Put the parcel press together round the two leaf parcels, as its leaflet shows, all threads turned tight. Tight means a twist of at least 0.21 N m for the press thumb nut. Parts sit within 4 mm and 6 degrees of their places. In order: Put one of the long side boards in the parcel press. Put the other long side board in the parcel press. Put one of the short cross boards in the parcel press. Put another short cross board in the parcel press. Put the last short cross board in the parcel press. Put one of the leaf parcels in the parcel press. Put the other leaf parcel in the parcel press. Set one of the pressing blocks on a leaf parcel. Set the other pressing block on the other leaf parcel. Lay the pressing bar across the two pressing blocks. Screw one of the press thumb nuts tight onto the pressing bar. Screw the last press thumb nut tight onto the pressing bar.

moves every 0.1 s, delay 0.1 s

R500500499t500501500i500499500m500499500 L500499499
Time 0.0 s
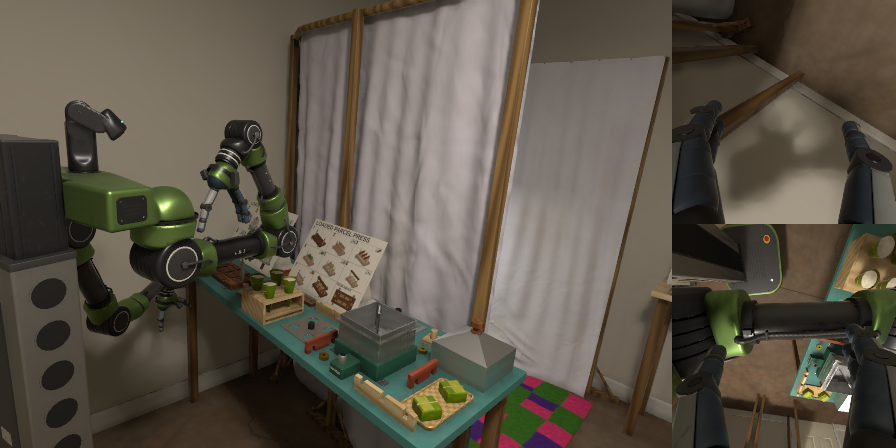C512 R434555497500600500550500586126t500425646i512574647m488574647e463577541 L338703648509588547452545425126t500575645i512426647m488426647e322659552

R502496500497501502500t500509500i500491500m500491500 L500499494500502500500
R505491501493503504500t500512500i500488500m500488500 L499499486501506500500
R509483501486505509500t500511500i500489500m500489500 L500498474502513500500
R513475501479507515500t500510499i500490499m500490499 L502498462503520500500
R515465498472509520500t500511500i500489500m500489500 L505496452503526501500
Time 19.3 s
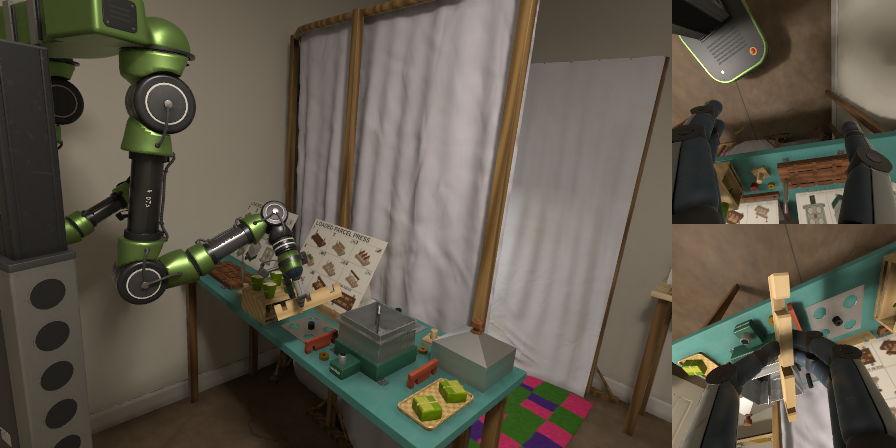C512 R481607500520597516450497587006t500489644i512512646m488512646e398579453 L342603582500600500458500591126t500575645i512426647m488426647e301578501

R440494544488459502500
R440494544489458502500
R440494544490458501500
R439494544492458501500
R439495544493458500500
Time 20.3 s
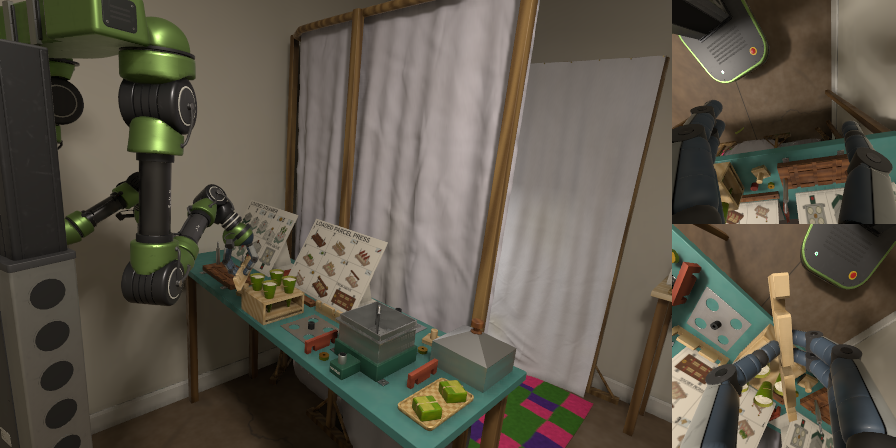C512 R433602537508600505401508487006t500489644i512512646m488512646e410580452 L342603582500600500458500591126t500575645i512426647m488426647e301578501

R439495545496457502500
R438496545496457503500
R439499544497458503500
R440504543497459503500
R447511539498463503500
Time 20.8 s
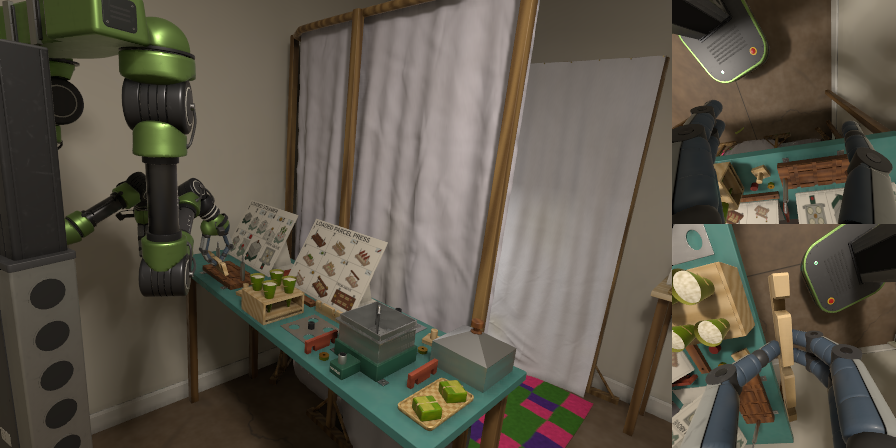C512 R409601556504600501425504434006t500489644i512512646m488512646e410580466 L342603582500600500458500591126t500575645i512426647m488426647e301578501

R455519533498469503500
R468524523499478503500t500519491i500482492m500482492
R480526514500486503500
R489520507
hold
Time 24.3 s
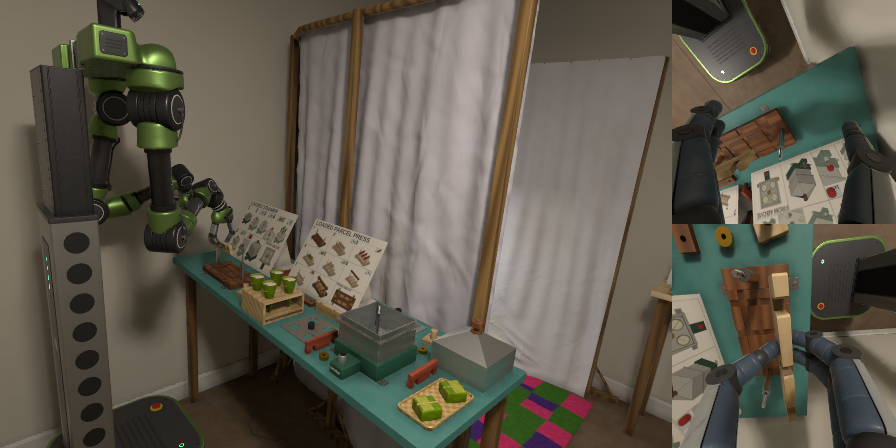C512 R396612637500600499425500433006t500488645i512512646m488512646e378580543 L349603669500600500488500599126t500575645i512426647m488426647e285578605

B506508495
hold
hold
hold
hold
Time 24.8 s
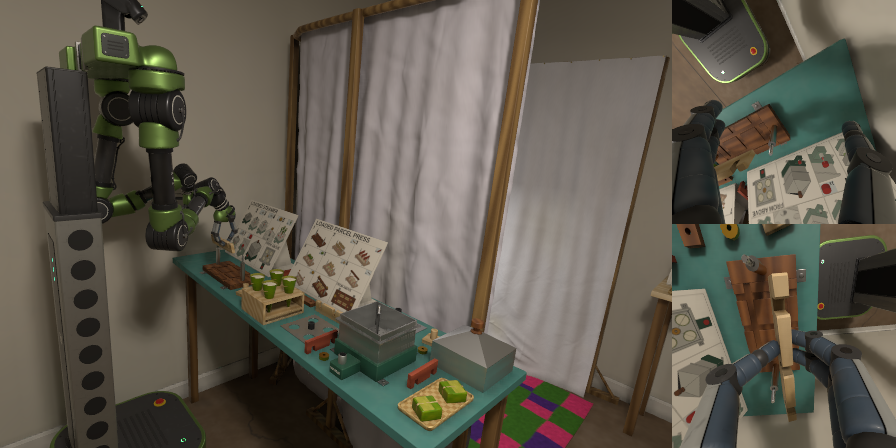C512 R396611639500600500425500434006t500488645i512512646m488512646e377580545 L350603671500600500489500599126t500575645i512426647m488426647e285578608

hold
R500508501497500503500
R500517501494500507500
R500531501491500512500
R501541502488500515500
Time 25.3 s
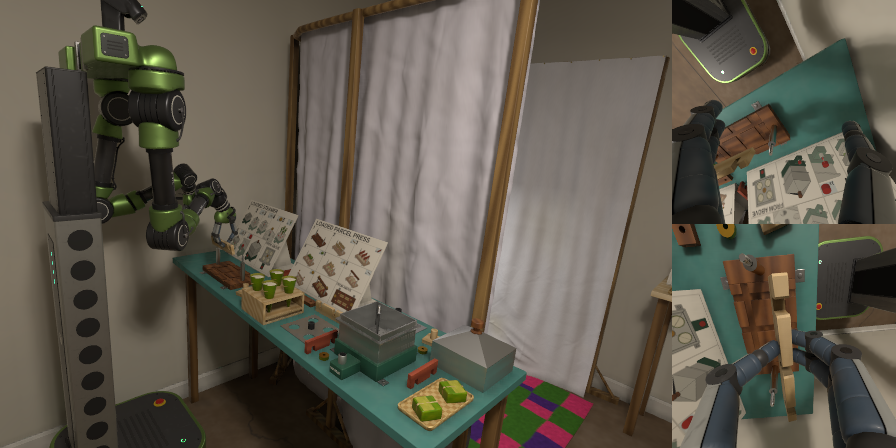C512 R396615639496600496425494434006t500488645i512512646m488512646e378580548 L350603672500600500489500599126t500575645i512426647m488426647e285578608

R501547501488500515500
R501546502490500513500
R500540501494500509500
R500531500
R499520498
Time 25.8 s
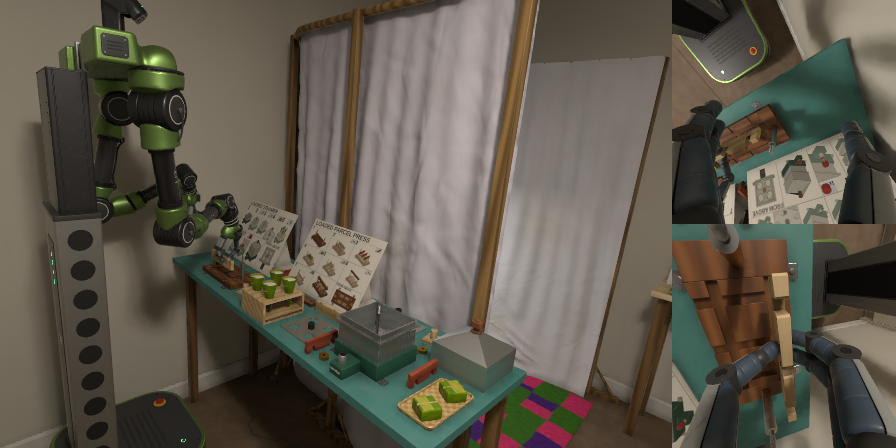C512 R396633640478596482428472437006t500488645i512512646m488512646e380579554 L350603672500600500489500599126t500575645i512426647m488426647e285578608

hold
hold
hold
hold
hold
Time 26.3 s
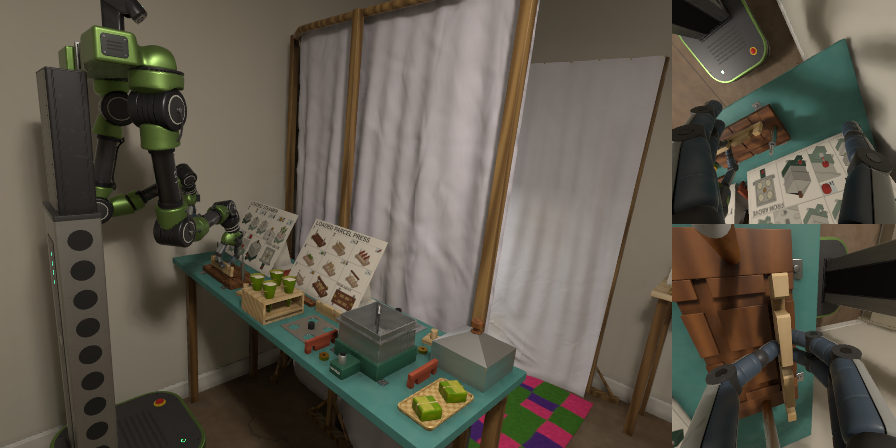C512 R396636640477596482428471437006t500488645i512512646m488512646e380579554 L350603672500600500489500599126t500575645i512426647m488426647e285578608

R500499499
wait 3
R501500500499500502500
R501502500498500504500
R501504500498500504500
R500506500
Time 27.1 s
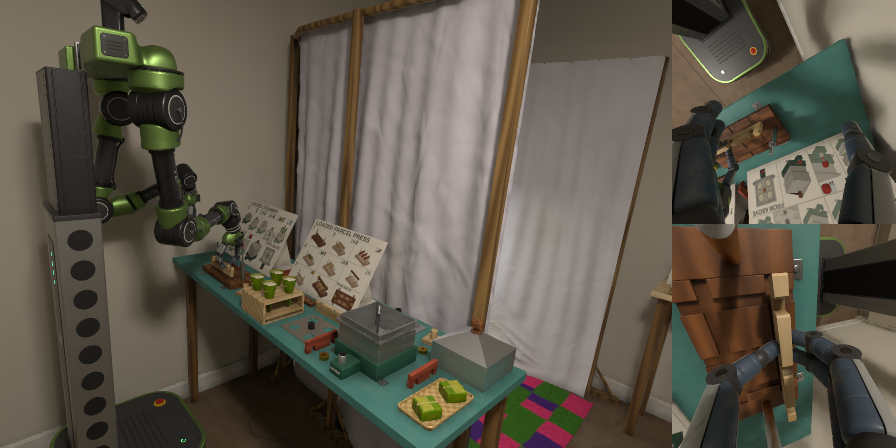C512 R396637640474595481429468437006t500488645i512512646m488512646e380579555 L350603672500600500489500599126t500575645i512426647m488426647e285578608

R500507499
R500508499
R502506499
R504503499
R504502499501500498500
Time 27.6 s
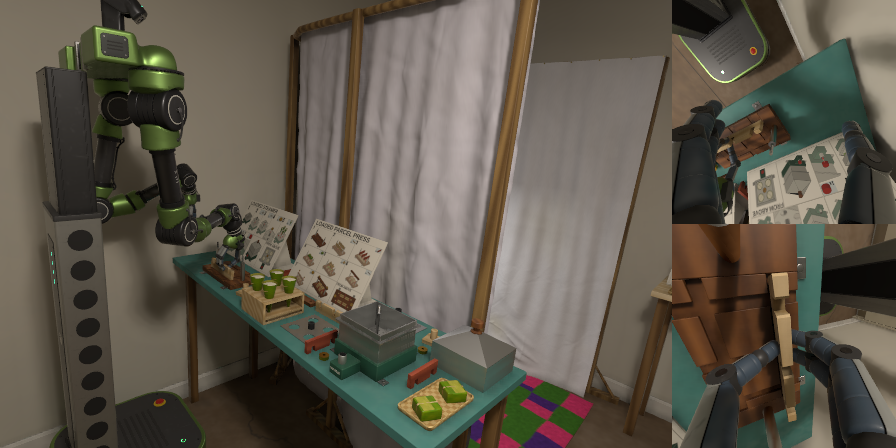C512 R397640640473594480429467437006t500488645i512512646m488512646e381579556 L350603672500600500489500599126t500575645i512426647m488426647e285578608

R501502499502500496500
R497503497505500492500
R494503496508500489500
R495502496507500491500
hold
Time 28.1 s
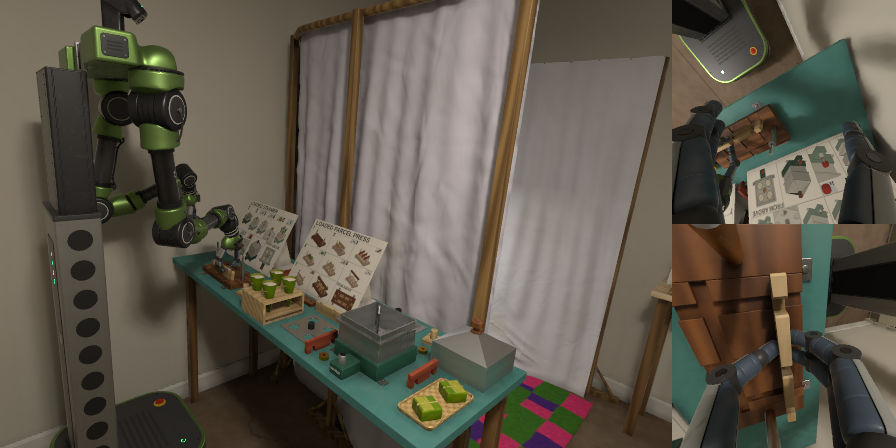C512 R396641639483598486427478436006t500488645i512511646m488511646e379580551 L350603672500600500489500599126t500575645i512426647m488426647e285578608

R499500499502500498500
R499500499
hold
hold
hold
hold
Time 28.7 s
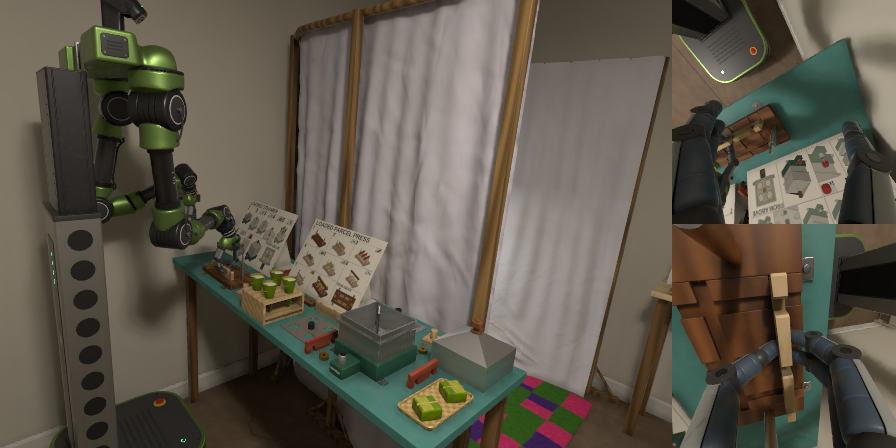C512 R396641639485598488426480435007t500488645i512512646m488512646e378580549 L350603672500600500489500599126t500575645i512426647m488426647e285578608

hold
Rt500510496i500491497m500491497
Rt500499500i500499500m500499500
R500499499t500498500i500501500m500501500
R500499499t500498500i500503500m500503500
R500498499t500497500i500504500m500504500
R500496499t500492500i500509500m500509500
R500485499t500483500i500516500m500516500
R501471499500501500500t500481500i500518500m500519500
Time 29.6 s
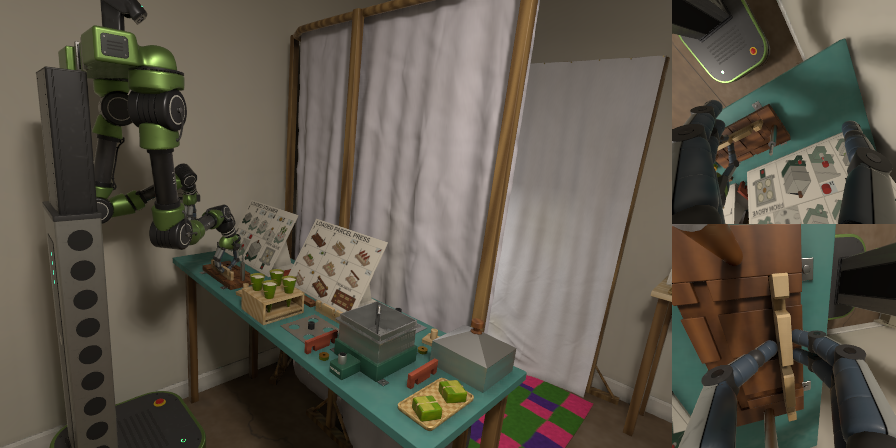C512 R396640639485598488426480435020t500481645i512518646m488518646e378580549 L350603672500600500489500599126t500575645i512426647m488426647e285578608

R505453498500503499500
R513440497500507498500i500508500
R526437494499514496500m500503500
R539442490499521495500
R552455485499528494500
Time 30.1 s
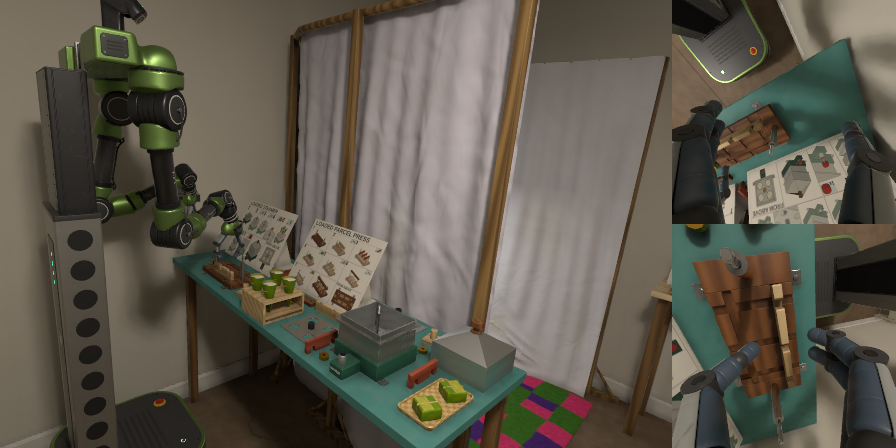C512 R402620638486598489420483443053t500464645i512534646m488534646e380579552 L350603672500600500489500599126t500575645i512426647m488426647e285578608

R562467482499533493500
R567481479500537492500
R569491477500539492500
R569497475501540492500
R569501473501541492500
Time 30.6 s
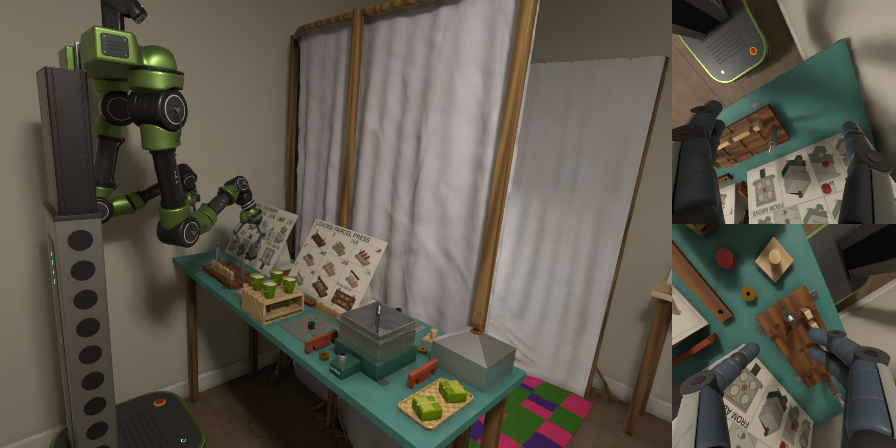C512 R427610631491599495401491486053t500464645i512534646m488535646e384579555 L350603672500600500489500599126t500575645i512426647m488426647e285578608

R568503471502541493500
R567504470502542493500
R565504468503542494500
R564504466504542494500
R562504464505542495500
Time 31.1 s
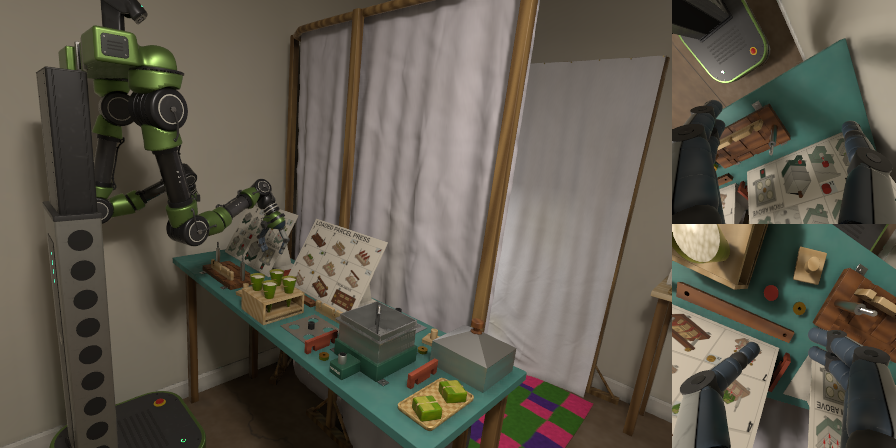C512 R454611619498600501410498543053t500464645i512534646m488535646e391577558 L350603672500600500489500599126t500575645i512426647m488426647e285578608

R560504462506542495500
R557504460507542494500
R555504459509541494500
R552503458511541493500
R550503456513540492500
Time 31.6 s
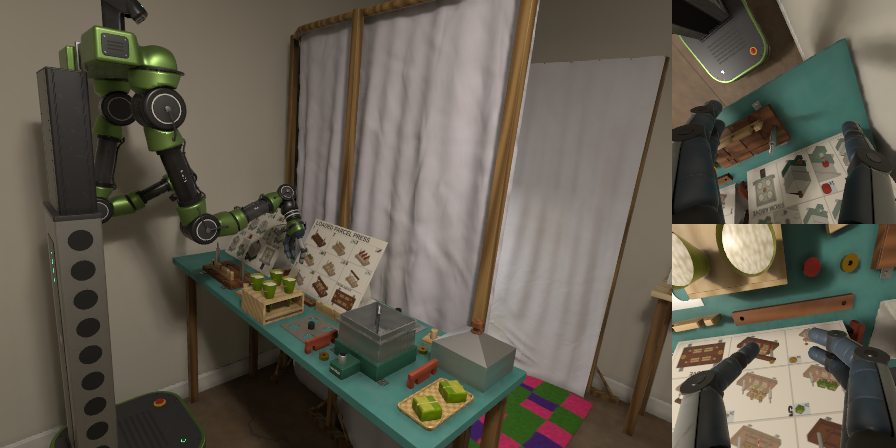C512 R477613603508599510448496585053t500464645i512534646m488535646e400575557 L350603672500600500489500599126t500575645i512426647m488426647e285578608

R548503455515540493500
R547504453515540494500
R546504451515540496500
R545504449515540497500
R543505447515540500500
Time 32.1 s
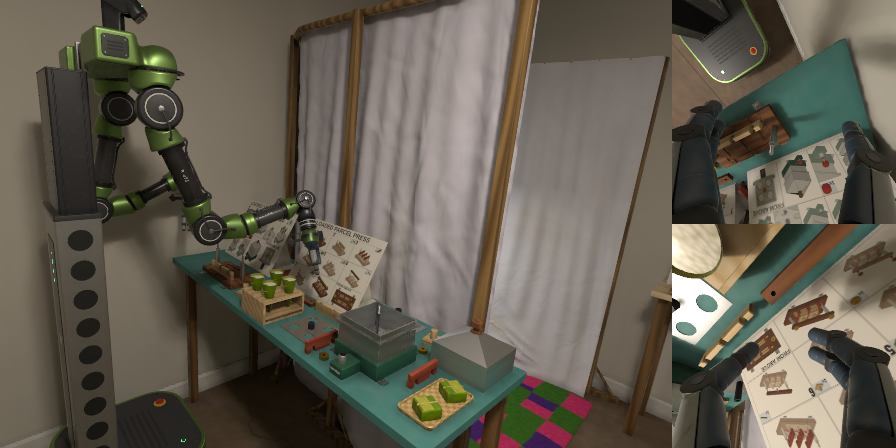C512 R497615585525595520501479598053t500464645i512534646m488535646e408574553 L350603672500600500489500599126t500575645i512426647m488426647e285578608

R541507445515540502500
R539512444514539505500
R536517446513537507500
R530526453510531510500
R522532463507525512500
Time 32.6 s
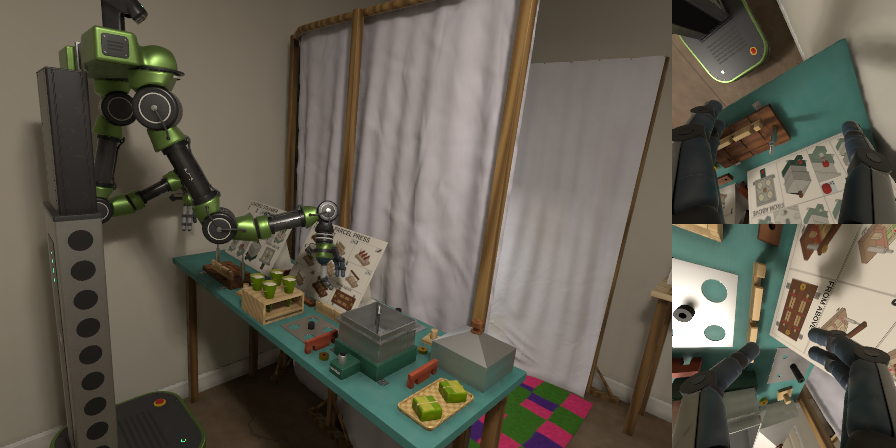C512 R513620563533592523551463577053t500464645i512534646m488535646e421569546 L350603672500600500489500599126t500575645i512426647m488426647e285578608

R513534476504516512500
R506530487501509510500
R501520495
R499510499
hold
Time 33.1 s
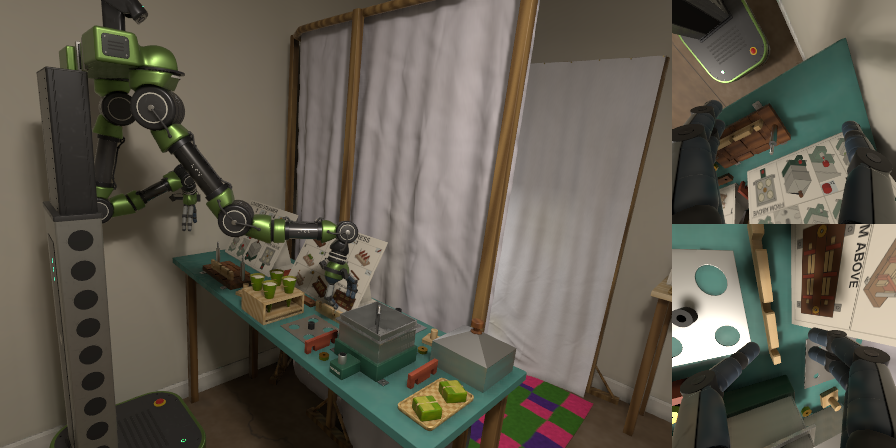C512 R518632555524595522569468564053t500464645i512534646m488535646e431563544 L350603672500600500489500599126t500575645i512426647m488426647e285578608

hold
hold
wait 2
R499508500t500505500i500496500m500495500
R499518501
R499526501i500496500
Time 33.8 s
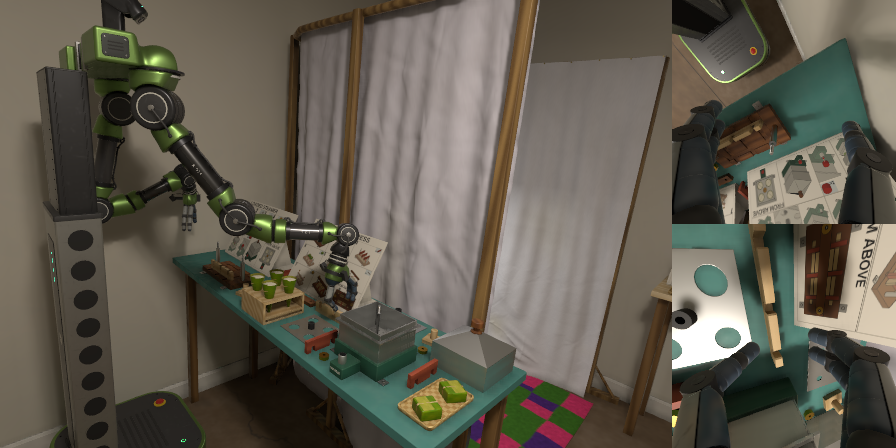C512 R518634555524595521570468564050t500466645i512533646m488533646e432562544 L350603672500600500489500599126t500575645i512426647m488426647e285578608

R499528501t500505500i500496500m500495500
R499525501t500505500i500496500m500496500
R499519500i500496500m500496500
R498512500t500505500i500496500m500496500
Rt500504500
